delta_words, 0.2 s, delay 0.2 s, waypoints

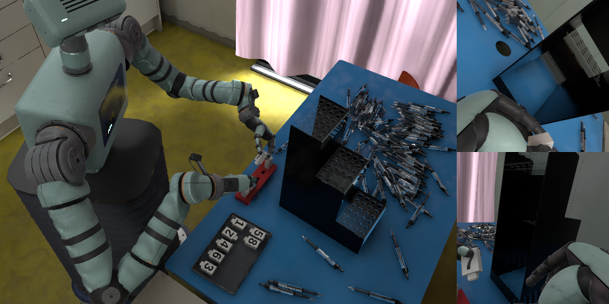R 42 942 700, 30 76 58, 95 -25 -17, 14, tips 13 21 104, 13 59 105, 6 36 62. L 94 944 803, -10 9 -99, -80 -60 2, 9, tips 13 -28 104, 17 -49 105, 3 -49 105. Base. Camera 1081, -1 76 65, 100 1 0

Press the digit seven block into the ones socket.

R left 4 down 21 near 50 tipaway 2 ccw 27 tipleft 8 open 1t500499500i500499500m500500501 L left 3 down 7 tipaway 8 cw 16 tipright 18 close 9t502482494i499511496m500505498 B500499500
